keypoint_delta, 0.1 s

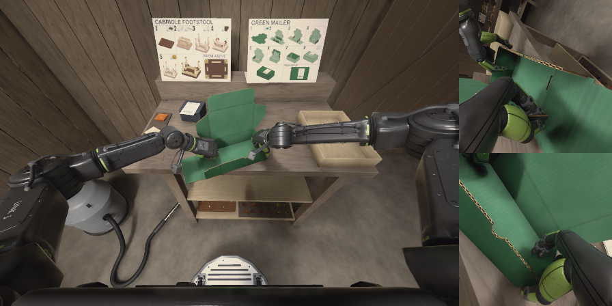R 145 503 458, 27 95 17, -49 -2 87, 55, tips 15 12 124, 24 82 125, 7 83 126, -10 40 66, -21 39 60. L -83 530 441, 2 90 43, -100 1 3, 0, tips 14 -32 124, 22 -43 123, 5 -44 122, -11 -44 56, -22 -42 51. Base. Head 0 49. Camera 1409, 0 75 66, 100 0 0

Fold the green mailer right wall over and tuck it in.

R503505502498500503505500496t500500500i500500500m496496499r500500500l500500499 L498512500497501497497502497t507457477i494516491m499512492r500500500l501500500 B500500500 E500499
